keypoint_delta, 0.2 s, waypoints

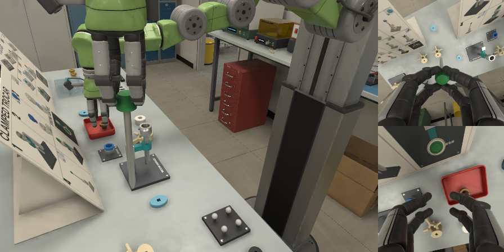R -278 446 769, -1 100 0, -21 0 98, 35, tips 18 -25 147, 18 25 147, -18 25 147, -18 -25 146. L -84 162 348, 0 100 0, -7 0 100, 1, tips 19 10 145, 18 -7 145, -18 -5 145, -18 6 146. Base. Camera 1389, 2 52 86, 100 -4 0

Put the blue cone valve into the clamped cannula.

R525501452502500495500500504t500500500m500500500r500500500 L500500499500500496499500505t499495498i500511495m500510495r500489495 B500500500
